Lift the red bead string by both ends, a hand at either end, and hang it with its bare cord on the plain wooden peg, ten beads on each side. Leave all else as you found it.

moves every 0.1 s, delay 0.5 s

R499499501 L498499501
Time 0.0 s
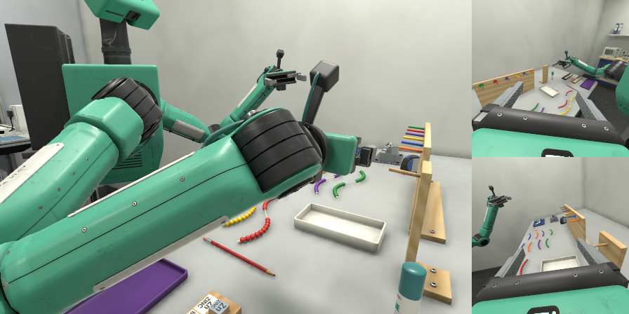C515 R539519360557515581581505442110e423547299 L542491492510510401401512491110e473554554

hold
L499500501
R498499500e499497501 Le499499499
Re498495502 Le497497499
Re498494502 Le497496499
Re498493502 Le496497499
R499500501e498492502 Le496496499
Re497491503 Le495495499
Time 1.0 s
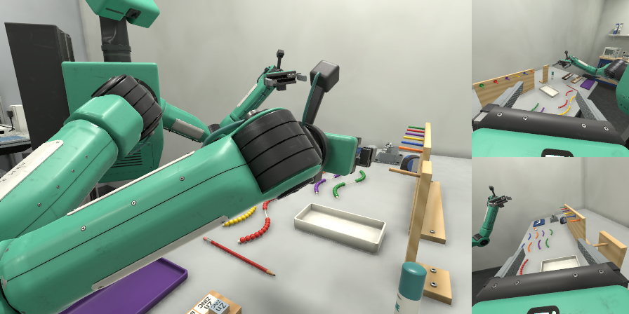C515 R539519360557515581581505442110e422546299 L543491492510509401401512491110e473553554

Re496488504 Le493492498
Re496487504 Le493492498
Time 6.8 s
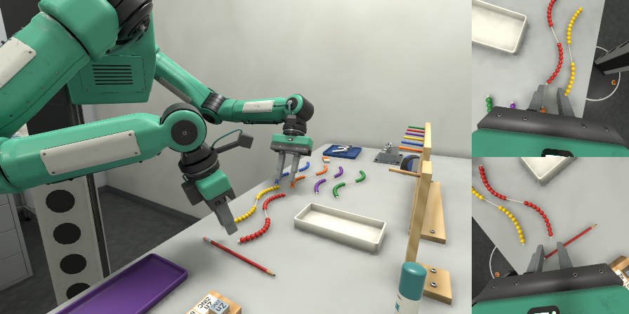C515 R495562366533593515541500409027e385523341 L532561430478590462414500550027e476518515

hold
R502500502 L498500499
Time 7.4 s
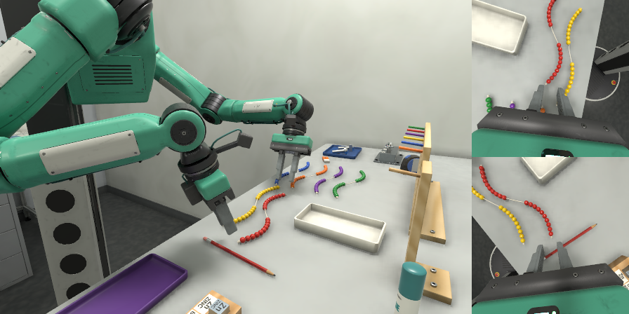C515 R495562367533593515541500409027e385523341 L532561430478590462414500550027e476518515

R508513504 L494513494
R503509503 L496510498
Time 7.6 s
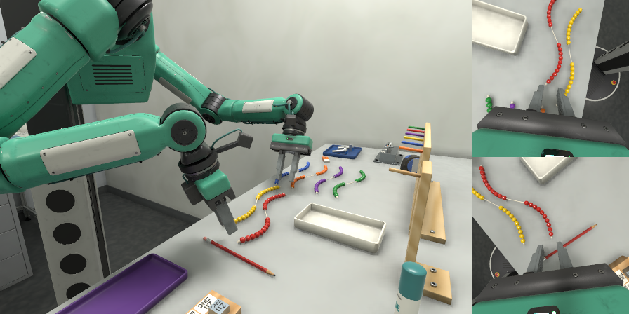C515 R495562367534593515541500409027e386524341 L532561430478590462414500550027e476518515

R500506501 L498506500
R499503500 L499503500
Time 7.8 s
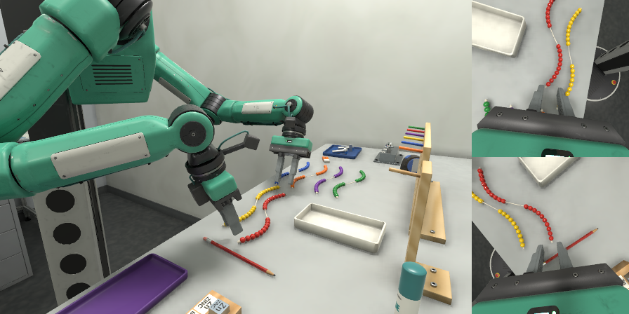C515 R498563368533593515541500409027e390526340 L531563428477590462415500552027e476518513

R499501500
hold
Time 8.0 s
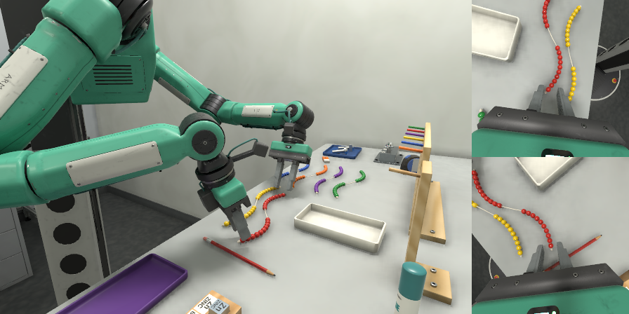C515 R502567369532593515540500408027e393529341 L530567426475590463417500555027e476518510

R499499501 L499499500
R499499501500500500473 L499499500499500500473
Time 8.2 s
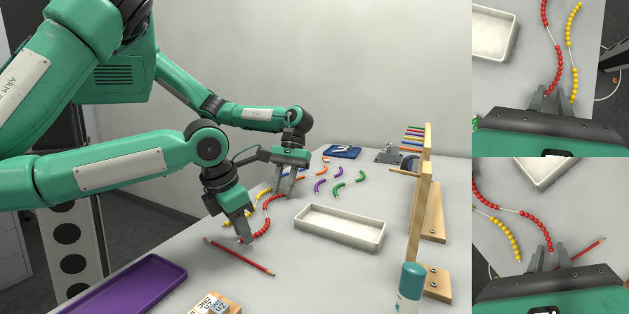C515 R503569369533593515540500408027e394530342 L529569425475590464417500556027e475519510

hold
L499499501500500500500
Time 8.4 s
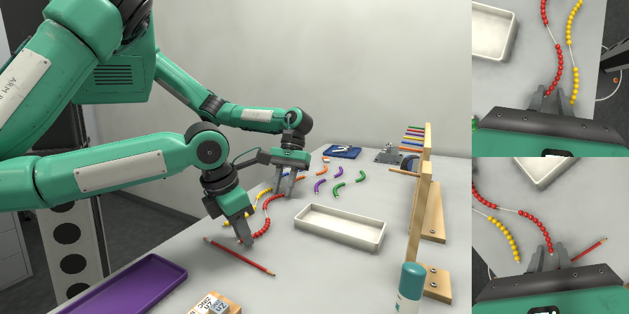C515 R503570369533593515540500408027e394530342 L529570425475590463417500556027e475519509

hold
R499495500 L499495500500499500500e498501498
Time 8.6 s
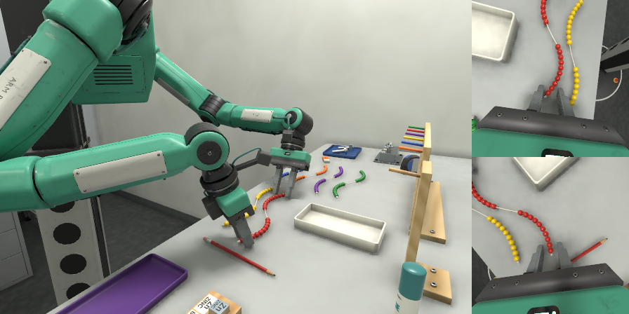C515 R503571369533593515540500408027e394530342 L529570425475590463417500556027e475519509

R500488500 L499488500499498500500
R501478498500502500500 L500478498499495501500
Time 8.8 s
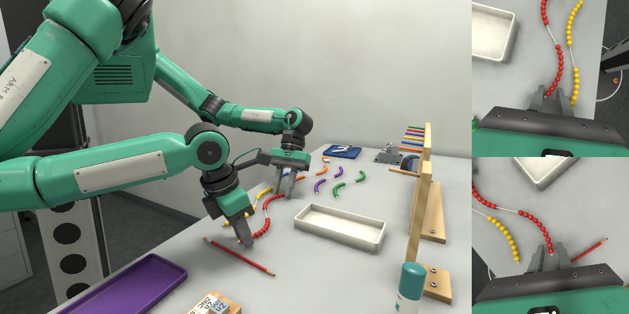C515 R503571369532593515540501408015e394530342 L529570425475589463417500556015e475519509

R504467495500503499500 L504468495498491501500
R509463491500504499500 L508463490496488502500
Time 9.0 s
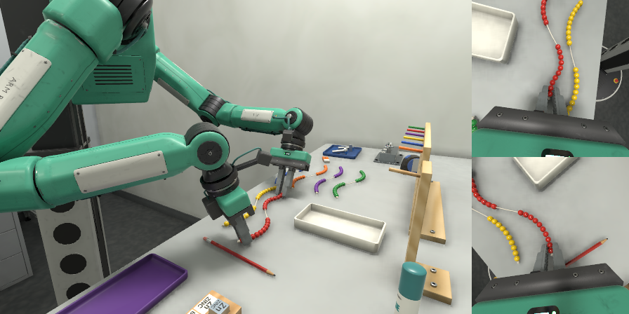C515 R503571369532593515540501408011e394530342 L529570425475590463417500556011e475519509

R513464486500505499500e524507489 L511464485495485502500
R514471485500505499500 L512471484496485502500
